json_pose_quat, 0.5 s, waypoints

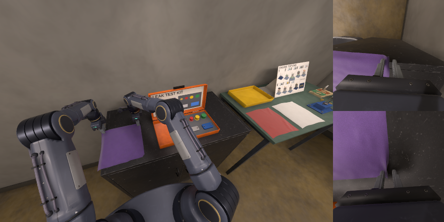R 608 32 15, 0 0 -100, 100 0 0, 22. L 607 267 16, 0 0 -100, 100 0 0, 22. Base. Camera 53 -22 650, 68 -20 -70, -28 -96 0
{"right": {"position": [0.608, 0.032, 0.015], "rotation": [0.001, -0.706, -0.708, 0.000], "gripper": 0.022}, "left": {"position": [0.607, 0.267, 0.016], "rotation": [0.000, 0.705, 0.709, -0.002], "gripper": 0.022}, "base": [0.000, 0.000, 0.000]}

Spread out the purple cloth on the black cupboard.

{"right": {"position": [0.614, 0.031, 0.042], "rotation": [0.001, -0.708, -0.706, 0.002]}, "left": {"position": [0.615, 0.267, 0.036], "rotation": [0.004, 0.701, 0.713, -0.003]}, "base": [0.000, 0.000, -0.001]}
